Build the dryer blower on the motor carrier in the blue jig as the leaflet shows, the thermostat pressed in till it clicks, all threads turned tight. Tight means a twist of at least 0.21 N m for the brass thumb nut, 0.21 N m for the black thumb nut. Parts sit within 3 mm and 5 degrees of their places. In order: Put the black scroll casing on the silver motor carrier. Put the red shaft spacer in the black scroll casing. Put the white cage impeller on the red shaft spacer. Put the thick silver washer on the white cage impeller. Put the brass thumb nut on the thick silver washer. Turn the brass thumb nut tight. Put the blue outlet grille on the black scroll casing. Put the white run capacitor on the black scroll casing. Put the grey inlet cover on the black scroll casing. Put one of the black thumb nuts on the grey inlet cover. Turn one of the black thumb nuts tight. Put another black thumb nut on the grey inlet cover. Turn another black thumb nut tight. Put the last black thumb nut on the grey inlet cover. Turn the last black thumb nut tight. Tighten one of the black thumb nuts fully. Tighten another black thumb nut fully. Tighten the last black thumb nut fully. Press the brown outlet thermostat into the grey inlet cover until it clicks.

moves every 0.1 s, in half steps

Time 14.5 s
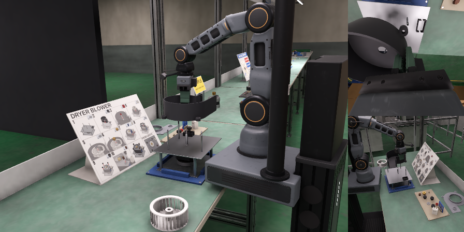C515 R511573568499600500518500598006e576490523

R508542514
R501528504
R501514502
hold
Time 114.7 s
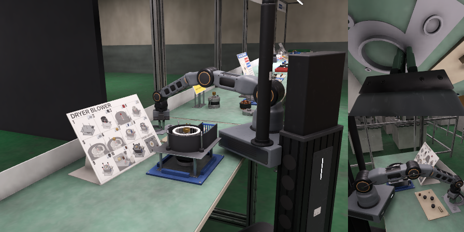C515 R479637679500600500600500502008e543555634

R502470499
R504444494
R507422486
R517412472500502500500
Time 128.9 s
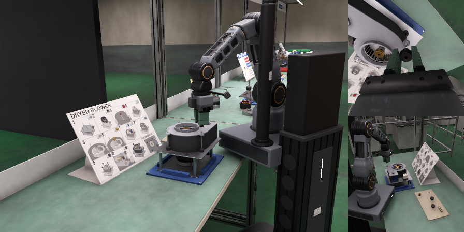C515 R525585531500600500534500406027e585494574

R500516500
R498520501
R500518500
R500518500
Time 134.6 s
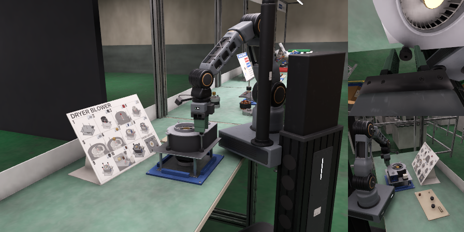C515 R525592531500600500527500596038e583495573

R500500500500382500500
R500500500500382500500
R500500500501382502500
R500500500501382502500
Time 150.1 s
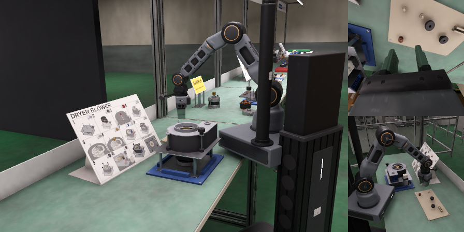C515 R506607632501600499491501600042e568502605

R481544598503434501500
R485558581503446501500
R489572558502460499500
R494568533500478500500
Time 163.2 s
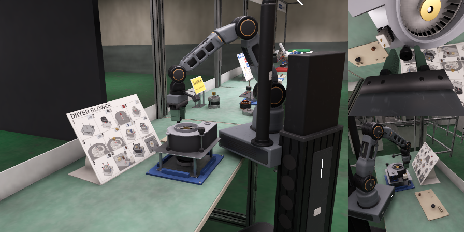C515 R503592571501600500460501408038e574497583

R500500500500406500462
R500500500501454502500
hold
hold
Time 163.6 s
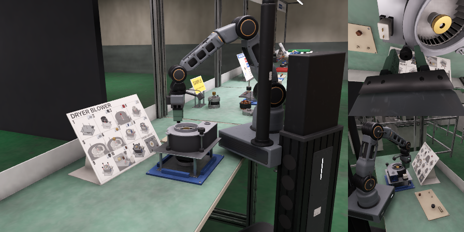C515 R503592571500600501490501400034e574497583

hold
hold
hold
hold
R501500502499528498500
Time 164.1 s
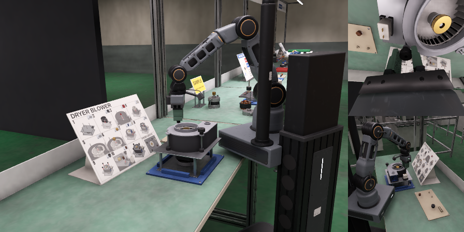C515 R503592571500600501490501401027e574497583

R501500502499574498500
R501500502500606500500
R501500502500616500500
R500500500500618500500
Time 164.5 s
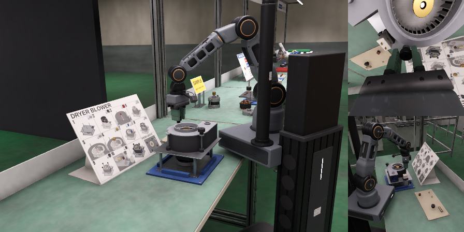C515 R503592571500600501428501430027e574497583

R500500500500618500500
R500500500500618500500
R500500500500620500500
R500500500500618500500
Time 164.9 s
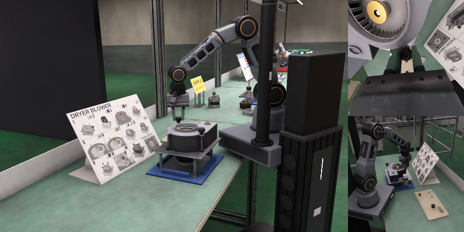C515 R503592571501600501401501511027e574497583

R500500500500618500500
R500500500500618500500
R500500500501620502500
R500500500501618502500
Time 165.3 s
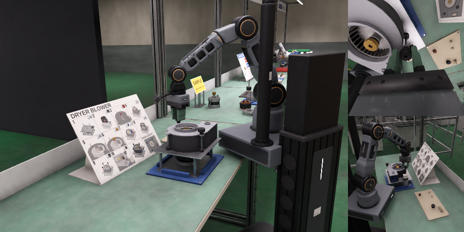C515 R503592571501600501447500585027e574497583

R500500500501618502500
R500500500501618502500
R501500502501618502500
R501500502501620502500
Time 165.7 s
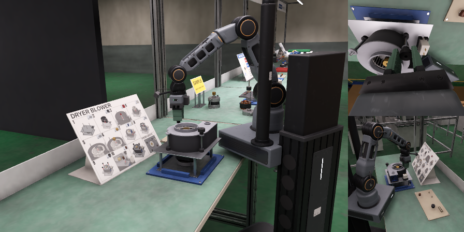C515 R503592571501600501532499595027e574497583

R501500502500618500500
R501500502500620500500
R501500502500620500500
R501500502500618500500
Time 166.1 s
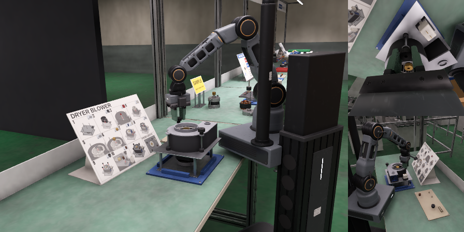C515 R503592571501600501594499535027e574497583

R501500502500618500500
R501500502500620500500
R501500502500620500500
R501500502501620502500
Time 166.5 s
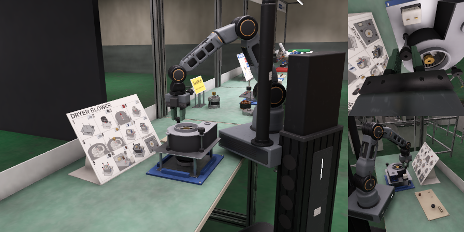C515 R503592571501600501586500449027e574497583

R501500502501616502500
R501500502501592502500
R501500502501546502500
hold
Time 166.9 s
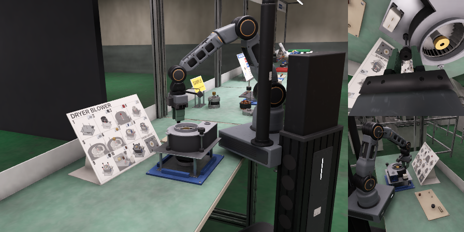C515 R503592571501600500539500408027e574497583

hold
R501500502500500500511
hold
hold
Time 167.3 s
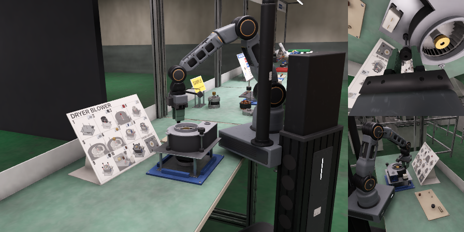C515 R503592571501600500538500407027e574497583

hold
hold
hold
R500500500500490500500
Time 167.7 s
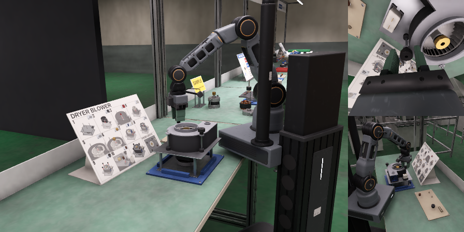C515 R503592571501600500538500408038e574497583

R500500500500450500500
R500500500500406500500
R500500500500386500500
R500500500500382500500
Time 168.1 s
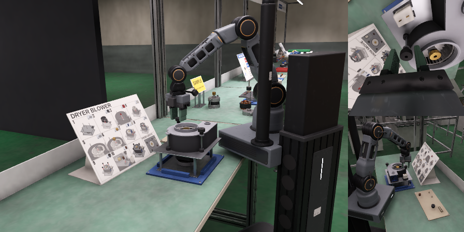C515 R503592571501600500583500444038e574497583

R500500500500382500500
R500500500500382500500
R500500500500382500500
R500498500500380500500
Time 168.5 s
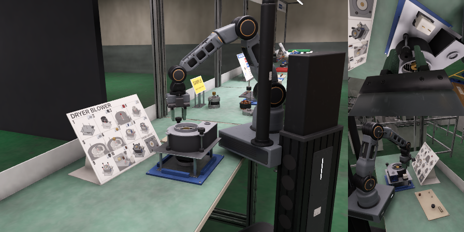C515 R503592571500600500596500529038e574497583

R500498500500380500500
R500500500500382500500
R501500502500384500500
R501500502500380500500
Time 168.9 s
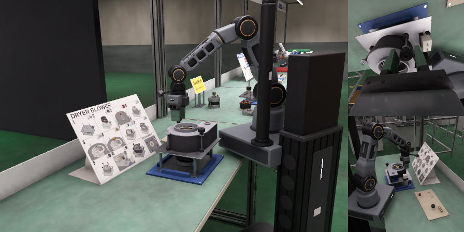C515 R503592571500600500538500593038e574497583

R502500499500380500500
R502500499502382499500
R500500500502382499500
R500500500500382500500
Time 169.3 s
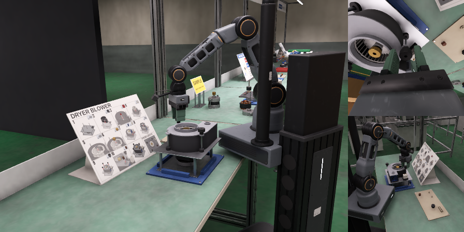C515 R503592571501600501461500592038e574497583

R500500500500382500500
R500500500500382500500
R500500500500382500500
R500500500500382500500
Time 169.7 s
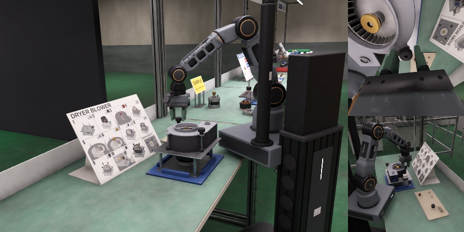C515 R503592571501600501402500518038e574497583

R500500500500380500500
R500500500500382500500
R500500500500382500500
R501498502500384500500
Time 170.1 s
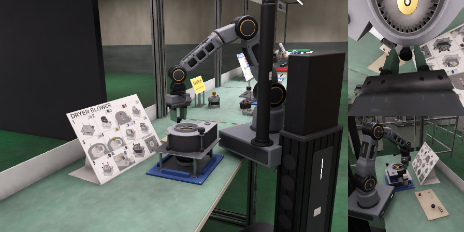C515 R503592571501600500424501435038e574497583

R501498502500382500500
R500500500500388500462
R500500500500430500500
R500500500500476500500
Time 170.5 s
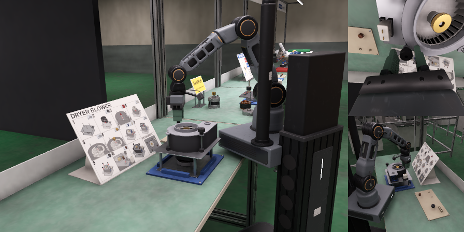C515 R503592571501600501488501401038e574497583

hold
hold
hold
hold
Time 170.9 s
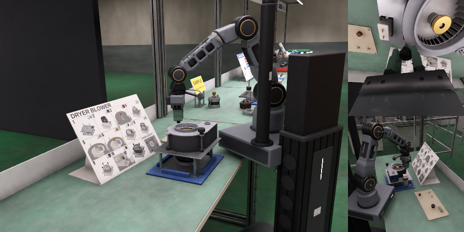C515 R503592571501600500489500401026e574497583

hold
R501500502500508500500
R501500502500548500500
R500500500500594500500
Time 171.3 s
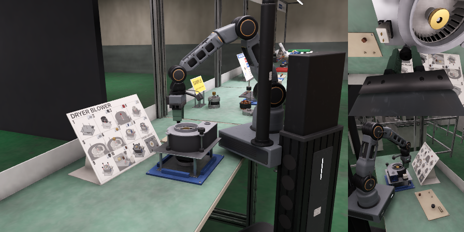C515 R503592571501600500466501406026e574497583

R501500502500616500500
R501500502500618500500
R501500502500618500500
R501500502500620500500
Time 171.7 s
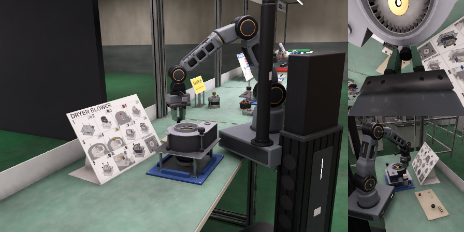C515 R503592571501600500405501467026e574497583

R501500502500620500500
R501500502500618500500
R501500502500618500500
R501500502500618500500
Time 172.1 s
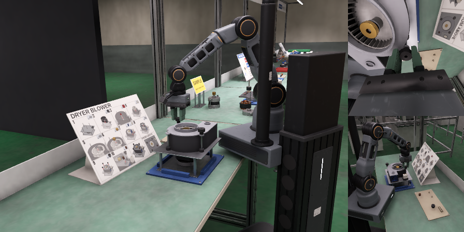C515 R503592571501600500415500553026e574497583

R501500502500620500500
R501500502500618500500
R501500502500618500500
R501500502500618500500
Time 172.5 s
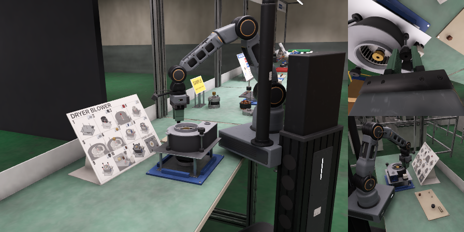C515 R503592571501600500487500599026e574497583

R501500502500618500500
R501500502500620500500
R501500502500618500500
R501500502500620500500
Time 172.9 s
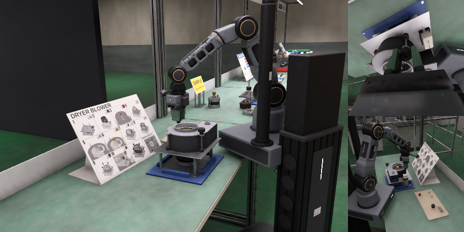C515 R503592571501600500569499572026e574497583

R501500502500618500500
R501500502500620500500
R500500500500620500500
R500500500500618500500
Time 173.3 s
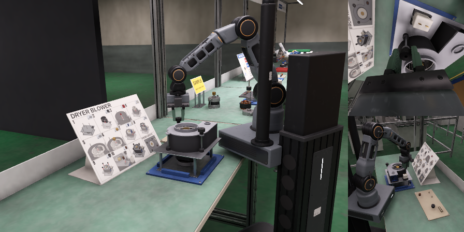C515 R503592571501600500600499491026e574497583

R500500500500618500500
R501500502500618500500
R501500502500618500500
R501500502500610500500
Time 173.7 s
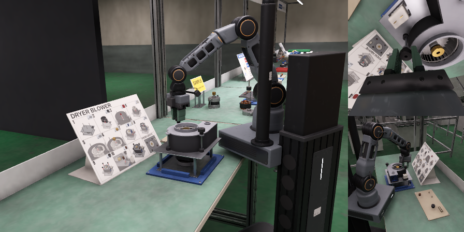C515 R503592571501600500556500417026e574497583

R501500502500568500500
hold
R501500502500504500500
hold
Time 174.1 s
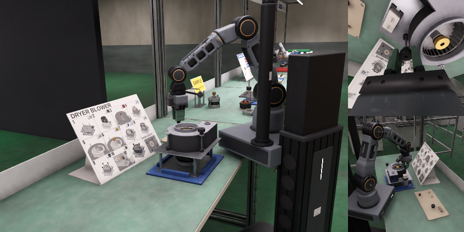C515 R503592571501600500538500408026e574497583

R501500502500500500512
hold
hold
hold
hold
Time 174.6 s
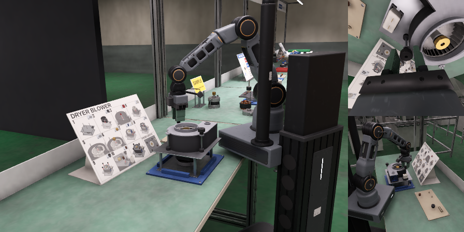C515 R503592571501600500538500408038e574497583

R500500500
hold
hold
R500488500
R501472502
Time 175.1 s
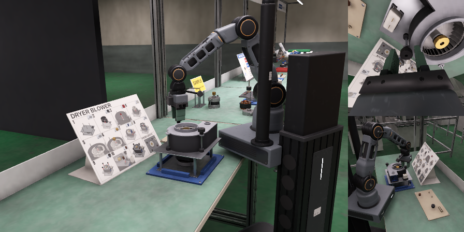C515 R503590571501600500538500408038e574497584

R502452510501492502500
R504444526500482500504
R510470556500464500500
R514510585500448500500
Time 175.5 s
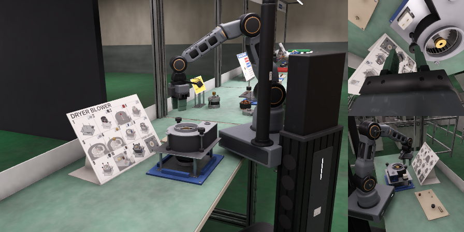C515 R504582578500600500551500414038e580494586

R515532597502440499500
R515534597502438499500
R517534597500436500500
R517534597500438500500
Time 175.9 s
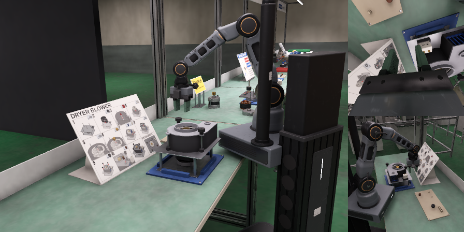C515 R507589599500600500584500446042e579494592

R515536597502438499500
R515536597502438499500
R517534597502438499500
R518534598503436501500
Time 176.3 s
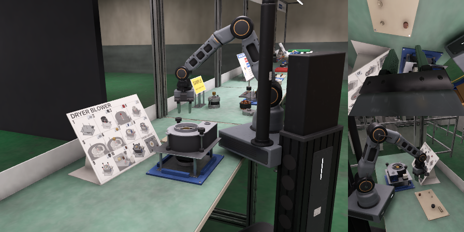C515 R511597620501600500599499490042e576496599

R515534597501436502500
R516534599500436500500
R516534599502438499500
R515536597502438499500
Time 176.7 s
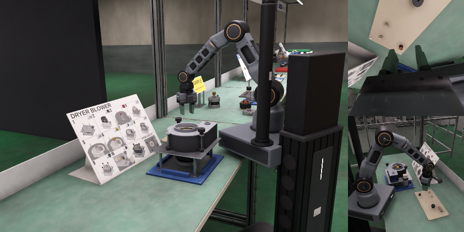C515 R515605643500600500591500542042e572500608

R514540595502440499500
R514548589502442499500
R511560571503454501500
R507568549501468502500
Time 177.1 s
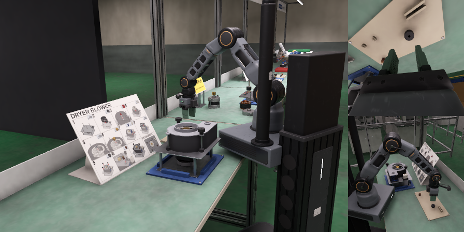C515 R518617660500600500569500572042e567507620

R502562527500484500500
R500548511502494499500
R499528503
R500514500
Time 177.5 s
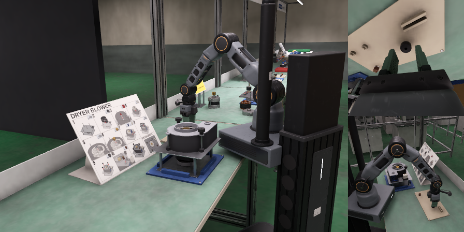C515 R518625663500600500565500576042e563513625

hold
hold
hold
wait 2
R498510501
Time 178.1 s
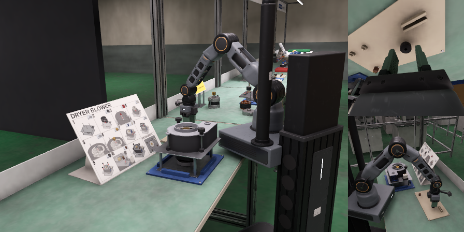C515 R518626663500600500565500576042e563514625

R498520501
R500528500
R500528500
R500520500
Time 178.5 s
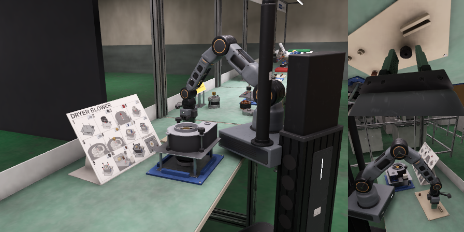C515 R518631663501600500565500576042e561517627

R500510500
hold
hold
R500500500498498501460
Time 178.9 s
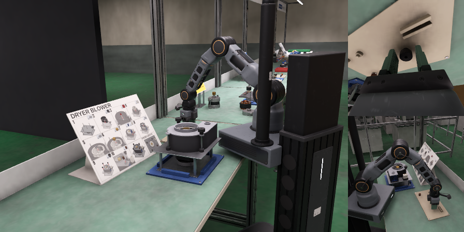C515 R518632663500600500565500576042e560517627

R500500500498498501460
R500500500500500500460
hold
hold
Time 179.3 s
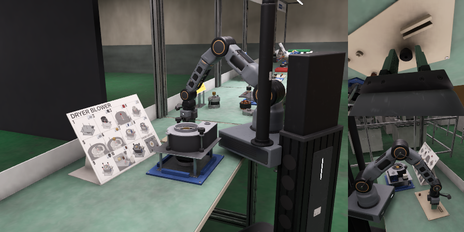C515 R518632663500600500565500576036e560517627

R500500500500500500464
hold
hold
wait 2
R500486500
